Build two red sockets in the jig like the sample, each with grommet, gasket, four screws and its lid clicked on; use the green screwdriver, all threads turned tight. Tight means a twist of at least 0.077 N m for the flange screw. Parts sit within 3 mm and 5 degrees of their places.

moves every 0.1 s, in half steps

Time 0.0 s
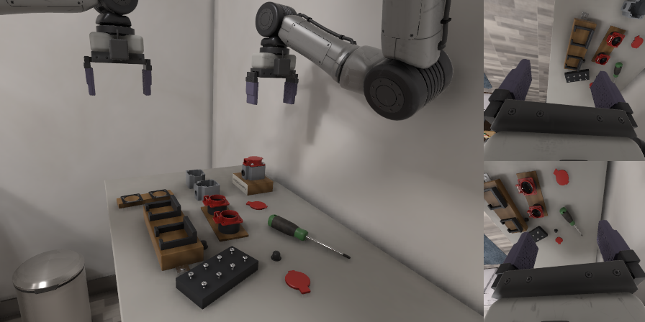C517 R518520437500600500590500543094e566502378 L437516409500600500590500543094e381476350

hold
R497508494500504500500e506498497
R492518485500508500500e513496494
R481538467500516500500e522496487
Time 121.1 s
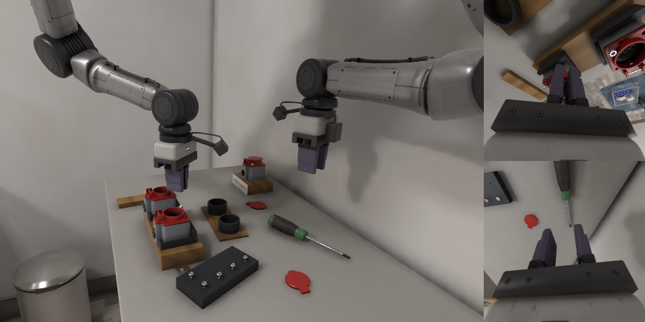C517 R537549399500600500563500577031e574496327 L465567408500600500467500406008e395495440

L502502500503500506500
L504504501503500508500
L502506502503500508500
L500508502
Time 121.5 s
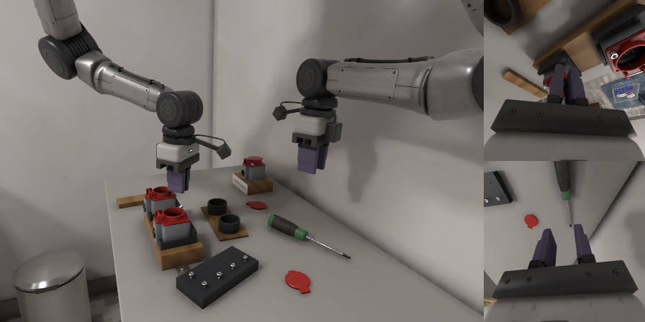C517 R537549399500600500563500577031e574496327 L466567408496600501467500406008e398495440

L500510500
L500508500
L500506500
L500504500
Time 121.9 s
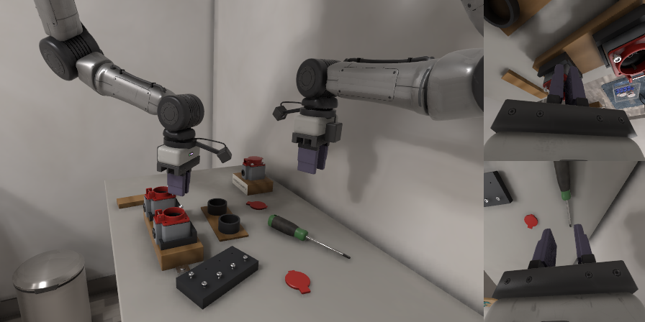C517 R537549399500600500563500577031e574496327 L466569408494600502467500406008e398496439

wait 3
L500500498
L496500499
L494500499
L495500497
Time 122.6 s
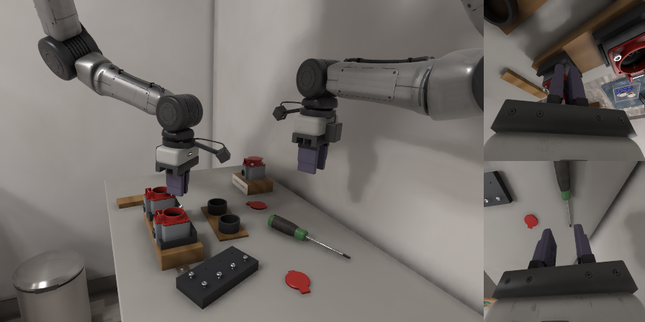C517 R537549399500600500563500577031e574496327 L465569408495600502467500406008e398496439

L499500496
hold
hold
L502500500
L504500499
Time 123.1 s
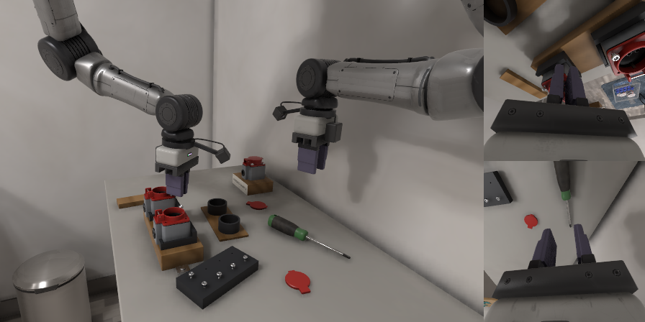C517 R537549399500600500563500577031e574496327 L465569407494600502467500406008e398496439

L504500501
L503500504
hold
L498500500
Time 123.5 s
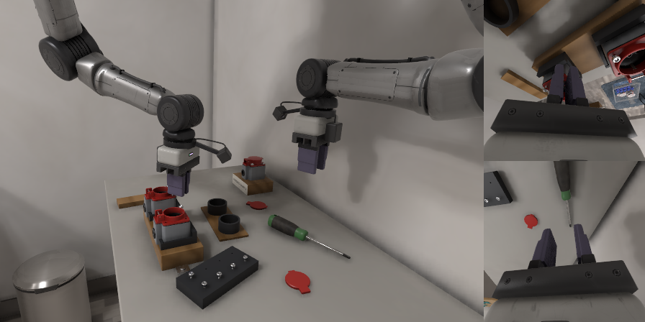C517 R537549399500600500563500577031e574496327 L466569408494600502467500406008e398496439

L498500498
hold
hold
L500502500
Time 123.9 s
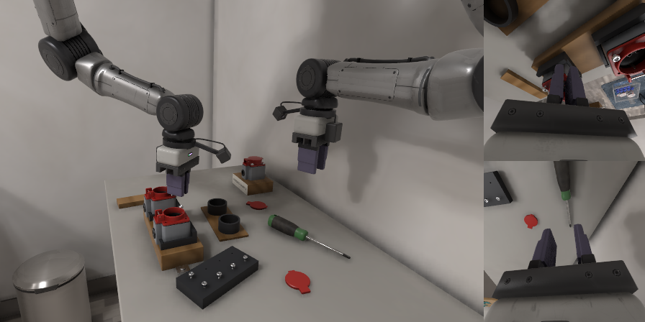C517 R537549399500600500563500577031e574496327 L466569408495600502467500406008e398496439

hold
hold
hold
L500500500500500500511
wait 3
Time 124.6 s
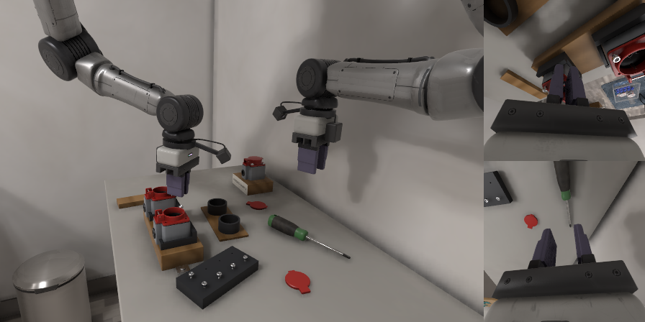C517 R537549399500600500563500577031e574496327 L466569408494600502467500406013e398496439

hold
hold
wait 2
L500494500
L500486498
